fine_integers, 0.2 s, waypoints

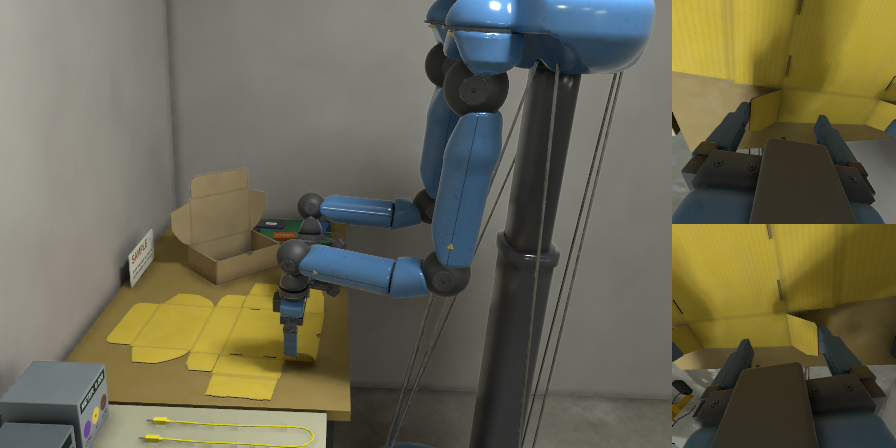R 405 -149 74, 1 21 -98, 0 -98 -21, 94. L 406 101 73, 1 -21 -98, -1 -98 21, 94. Base. Camera 264 1313 798, 4 -94 -34, -100 -6 4
40479,-14880,7374,-29342,-5,-163,9400,40607,10076,7332,29337,-114,105,9400,0,0,0

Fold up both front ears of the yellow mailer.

38561,-14341,6840,-28962,-114,-12,9400,38458,9587,6798,28978,39,-104,9400,-3,14,1
